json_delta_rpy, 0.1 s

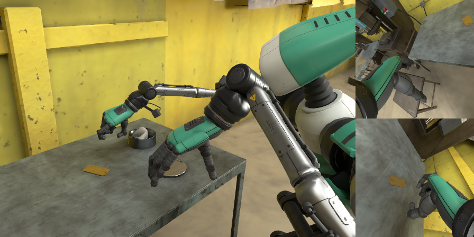R 760 -298 694, 31 -18 -93, 76 63 13, 29, tips 16 16 107, 16 78 107, 6 43 74, -10 41 66, -22 39 59. L 523 180 847, 0 0 -100, -100 0 0, 96, tips 15 12 123, 21 -106 124, 4 -106 125, -13 -107 122, -28 -104 102. Camera 563 713 1185, -4 -93 -37, -100 3 2

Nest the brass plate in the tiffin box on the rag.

{"right": {"position": {"x": 7.0, "y": 9.5, "z": -1.4}, "rotation": {"roll": -1.3, "pitch": 0.2, "yaw": 4.0}}}
